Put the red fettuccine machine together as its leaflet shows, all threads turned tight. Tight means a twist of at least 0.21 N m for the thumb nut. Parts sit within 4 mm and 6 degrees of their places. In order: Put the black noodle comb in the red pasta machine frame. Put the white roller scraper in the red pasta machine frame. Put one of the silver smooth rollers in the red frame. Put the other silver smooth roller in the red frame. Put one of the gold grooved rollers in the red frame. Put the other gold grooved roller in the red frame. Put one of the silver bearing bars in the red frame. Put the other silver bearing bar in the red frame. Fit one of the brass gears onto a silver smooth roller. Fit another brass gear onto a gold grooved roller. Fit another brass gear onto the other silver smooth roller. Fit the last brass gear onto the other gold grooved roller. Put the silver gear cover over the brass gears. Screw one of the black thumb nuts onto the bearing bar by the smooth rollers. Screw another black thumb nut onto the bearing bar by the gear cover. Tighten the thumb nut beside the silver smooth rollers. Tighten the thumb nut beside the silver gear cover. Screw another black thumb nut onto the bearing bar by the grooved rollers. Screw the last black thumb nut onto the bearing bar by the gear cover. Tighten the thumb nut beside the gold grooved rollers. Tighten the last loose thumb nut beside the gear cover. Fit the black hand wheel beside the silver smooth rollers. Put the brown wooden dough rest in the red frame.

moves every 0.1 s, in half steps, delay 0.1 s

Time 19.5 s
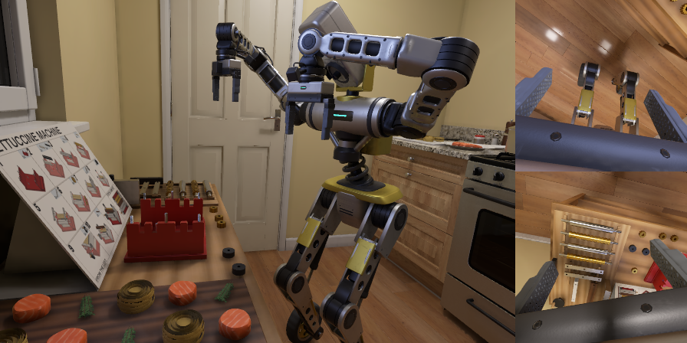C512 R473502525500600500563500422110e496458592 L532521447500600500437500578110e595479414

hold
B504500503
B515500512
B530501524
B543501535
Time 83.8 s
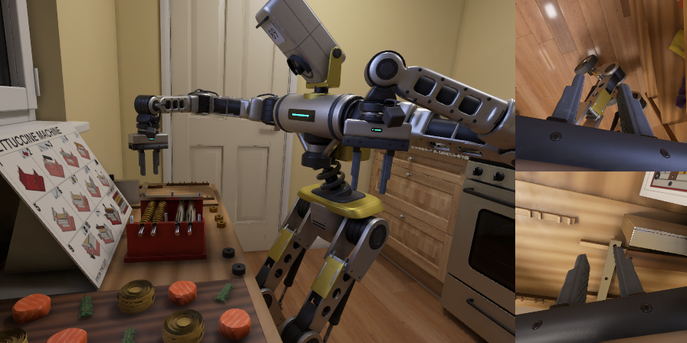C512 R414564498500600500418500443030e446505561 L555541394500600500405500530039e621513383

R452542576500548500500
R471542547503538500500
R485532524501524502500
R496516508500510500500
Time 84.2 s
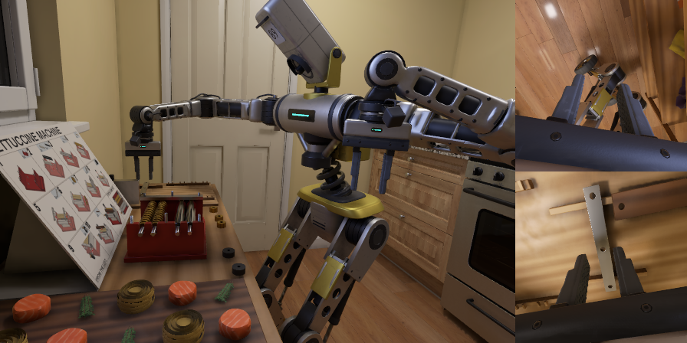C512 R406573512500600500404500473030e449509569 L555541394500600500405500530039e621513383

R498502501
hold
R500500500501500502500
R500500500
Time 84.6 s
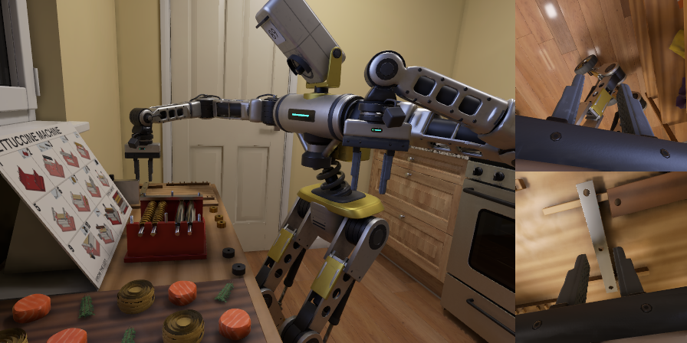C512 R405574513500600500403500475030e449509569 L555541394500600500405500530039e621513383

hold
R500508497
R502522499e499500498
R500532500e498500497
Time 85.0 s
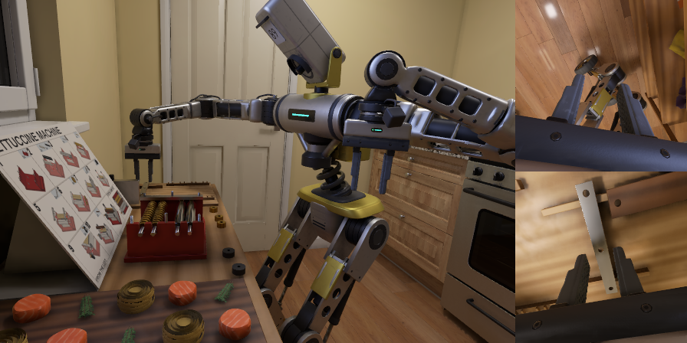C512 R405575513500600500403500475030e449510569 L555541394500600500405500530039e621513383

R499532498
R500524500
R501516502
R500508500
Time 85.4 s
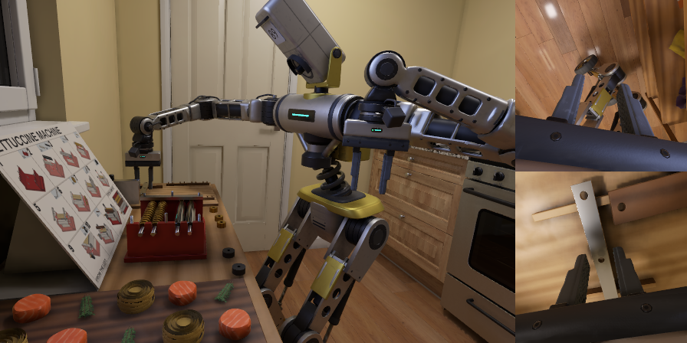C512 R405581513500600501403500475030e448510568 L555541394500600500405500530039e621513383

hold
hold
R500500500497500500470
hold
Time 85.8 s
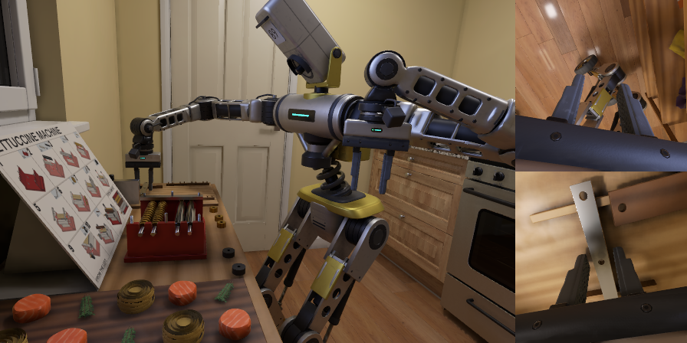C512 R405582513500600500403500475030e448511568 L555541394500600500405500530039e621513383

R500500500500500500500
R500500500
hold
hold
R500486500
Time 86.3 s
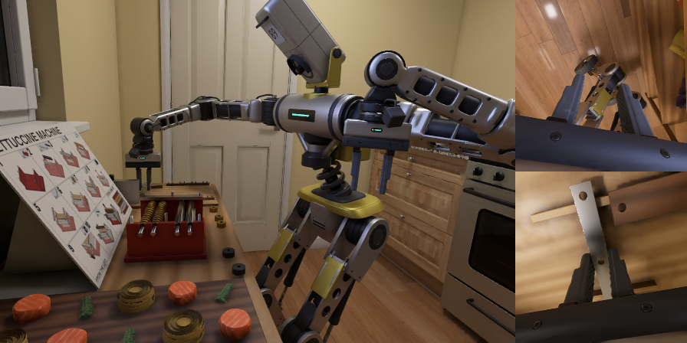C512 R405582513500600499403500475018e449511568 L555541394500600500405500530039e621513383

R500468500
R500452500
R503444498500496500500
R520440477502478499500
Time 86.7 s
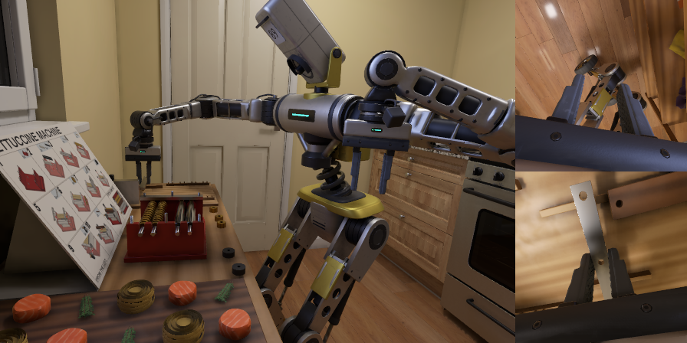C512 R405574513500600500403500475018e449509569 L555541394500600500405500530039e621513383

R539442453502456499500
R552452423503448498500
R555464400502448496500
R554472386500452497500
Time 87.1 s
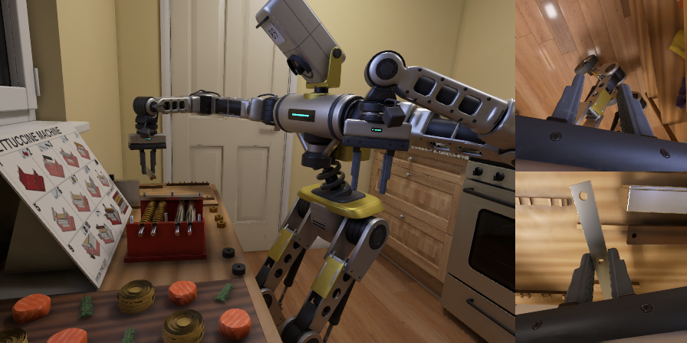C512 R414563500501600501415501447018e447506566 L555541394500600500405500530039e621513383

R550476384500454497500e475484411
R547480384500456497500e480482405
R545482381499456498500
R545482378497458500500
